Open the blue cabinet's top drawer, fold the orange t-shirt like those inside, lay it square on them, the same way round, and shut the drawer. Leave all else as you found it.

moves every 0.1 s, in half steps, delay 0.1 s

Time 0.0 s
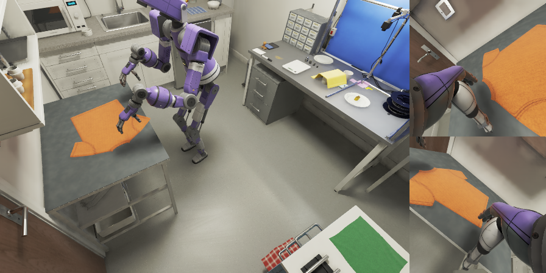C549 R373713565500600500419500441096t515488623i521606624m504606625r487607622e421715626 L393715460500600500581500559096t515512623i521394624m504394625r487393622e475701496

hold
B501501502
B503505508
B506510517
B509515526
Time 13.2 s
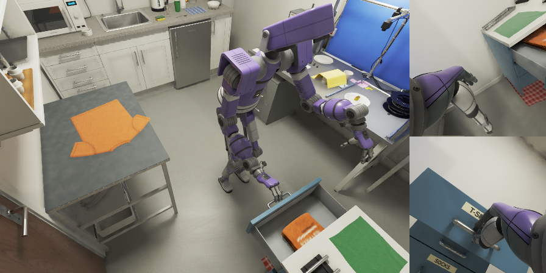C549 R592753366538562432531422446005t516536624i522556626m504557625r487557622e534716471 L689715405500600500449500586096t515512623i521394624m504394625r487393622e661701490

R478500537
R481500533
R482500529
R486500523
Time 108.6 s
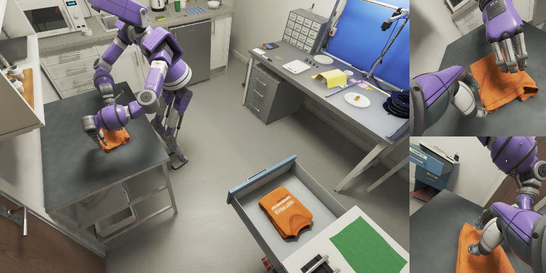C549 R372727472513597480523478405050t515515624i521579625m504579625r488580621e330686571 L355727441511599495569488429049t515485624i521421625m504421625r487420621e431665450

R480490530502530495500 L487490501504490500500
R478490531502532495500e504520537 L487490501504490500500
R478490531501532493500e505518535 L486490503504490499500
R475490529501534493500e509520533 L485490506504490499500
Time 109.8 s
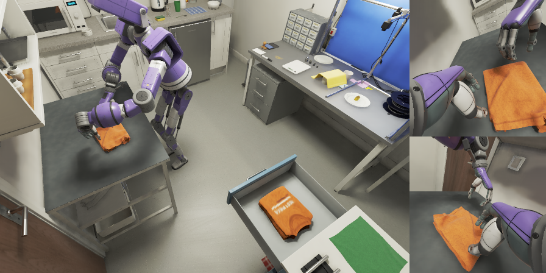C549 R356721489511596474449483416050t515515624i521579625m504579625r488580621e337699591 L345721445514599507584492446049t515485624i521421625m504421625r487420621e426664450

R473496518501536493500e513510499 L478496515504488499500
R472498516502534495500 L479496517504490499500
R471498514504534494500 L480498519504490500500
R472498511501534493500 L480498519504490500500
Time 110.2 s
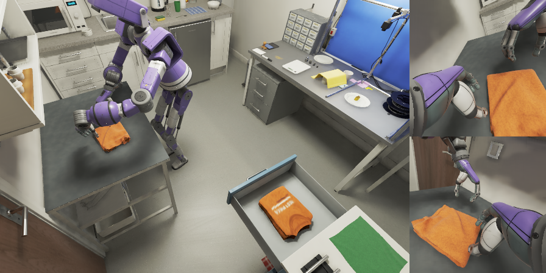C549 R350720493509596473427487432050t515515624i521579625m504579625r488580621e340702592 L341721449514598511588493453049t515485624i521421625m504421625r487420621e424665451

R474500510501534493500 L480498519504490499500
R474500510502534495500 L480498519504490499500e490496502
R473500507502534495500 L478500520504490500500
R474500504502532495500 L480500521504490500500
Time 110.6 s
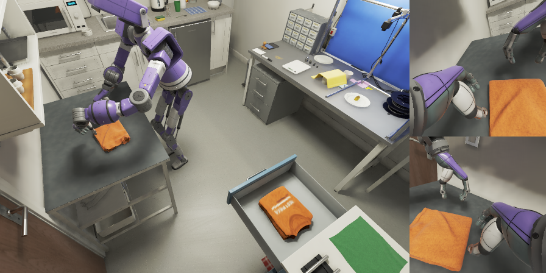C549 R344720495507596471412492453050t515515624i521579625m504579625r488580621e344704589 L336720453513598516591494459049t515485624i521421625m504421625r487420621e422665452

R476502505502530495500e508502482 L481502523504490499500
R475502503502530495500 L479502523504490499500
R475502502502528495500 L479502522504492500500
R477502501502528495500 L480502521504492500500
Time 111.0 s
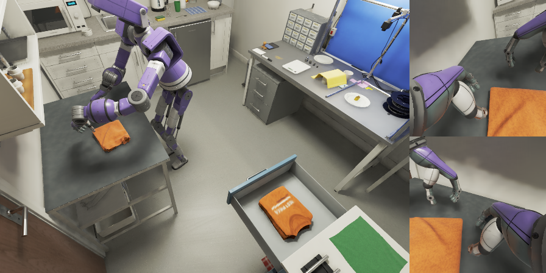C549 R338720496505596471403497475050t515515624i521579625m504579625r488580621e346705585 L332720458512597520594495466049t515485624i521421625m504421625r487420621e419666453

R478502500500526496500 L484502519504492499500
R478502500500524496500 L483502522502492499500
R480502499500522496500 L483502522502494499500
R482502499500522496500 L484504519502494499500
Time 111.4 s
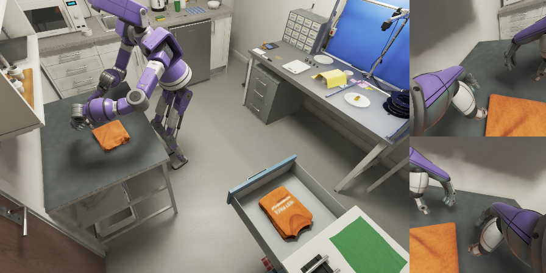C549 R333721496503596471400501493050t515515624i521579625m504579625r488580621e348705581 L328721463512597523596495472049t515485624i521421625m504421625r487420621e417667454

R484502498501520497500 L485504517503494501500
R484504498503518497500 L487502516503494501500
R486502497501516497500 L487500516502494499500
R488502498499512498500 L490502513502496499500
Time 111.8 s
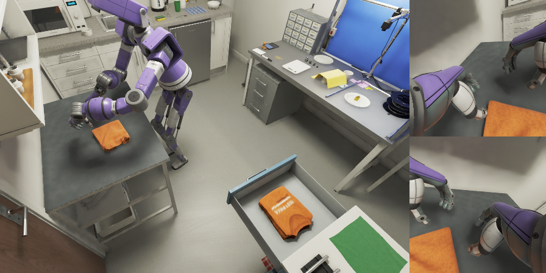C549 R330722496502596472400504508050t515515624i521579625m504579625r488580621e350705577 L325722467511596525597495476049t515485624i521421625m504421625r487420621e415668455

L494502507
R497500499500502500500
Re493496499
R500500500
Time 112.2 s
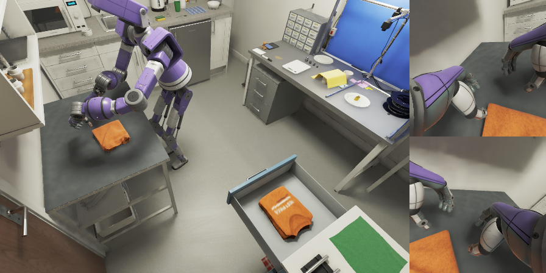C549 R328722495501596472401505512050t515515624i521579625m504579625r488580621e351705575 L324722468511596526597495477049t515485624i521421625m504421625r487420621e414668456

hold
hold
B499502498
B498505495
B498508491
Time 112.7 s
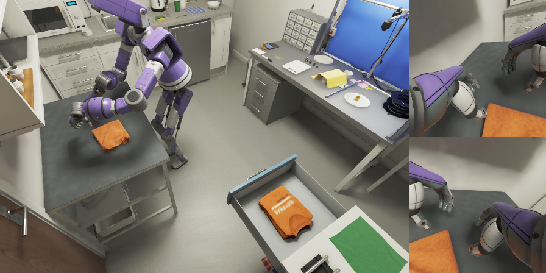C549 R328722495501596472401505512050t515515624i521579625m504579625r488580621e350704576 L323722468511596526597495477049t515485624i521421625m504421625r487420621e414668455

B497512488
B496515484
B496518481
B495521477
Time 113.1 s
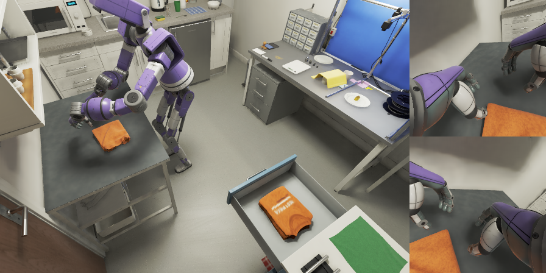C549 R330722496500596472401505516050t515515624i521579625m504579625r488580621e354704575 L324722469512596525596495473049t515485624i521421625m504421625r487420621e414668453

B494524475
B494527472
B493530469
B493531468
